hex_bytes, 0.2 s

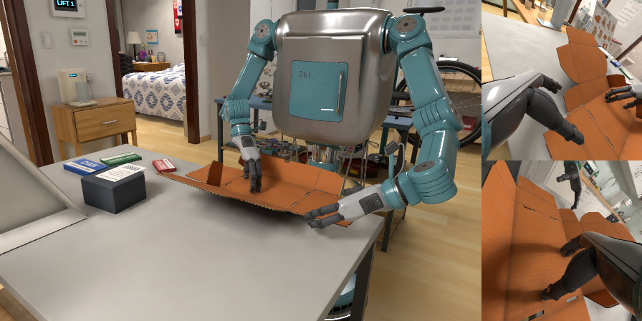R 34 399 924, 0 100 -2, 25 -2 -97, 89, tips 15 -6 124, 21 99 126, 4 97 125. L 205 358 698, -37 45 81, 79 -30 53, 96, tips 15 12 123, 21 -106 124, 5 -106 125. Base. Camera 415, 0 34 94, 100 -1 0

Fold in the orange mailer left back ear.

8008008008008008001838008008008008008008008008007D17BD8038118437F0000800800800800800800800800800800800800
